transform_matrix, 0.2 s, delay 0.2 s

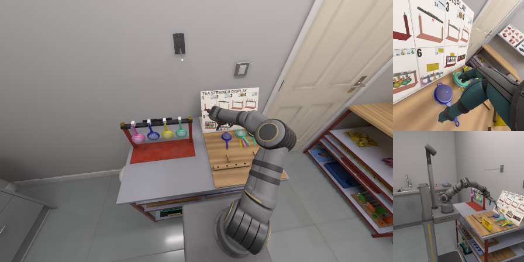R 582 -108 952, 17 5 -98, 28 -96 0, 81, tips 13 -9 104, 18 87 105, 3 88 106. Base. Head -8 47. Camera 19 147 1553, 67 -9 -73, -14 -99 0
matrix: 0.944 0.279 0.174 0.582 0.275 -0.960 0.048 -0.108 0.180 0.003 -0.984 0.952; gripper: 0.081; thumb: 0.013 -0.009 0.104; index: 0.018 0.087 0.105; middle: 0.003 0.088 0.106
base: 0.000 0.000 0.000
head: -0.139 0.821

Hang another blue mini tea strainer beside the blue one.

matrix: 0.902 0.433 0.003 0.599 0.433 -0.902 0.002 -0.151 0.004 -0.001 -1.000 0.896; gripper: 0.080; thumb: 0.013 -0.008 0.104; index: 0.018 0.086 0.106; middle: 0.004 0.087 0.106
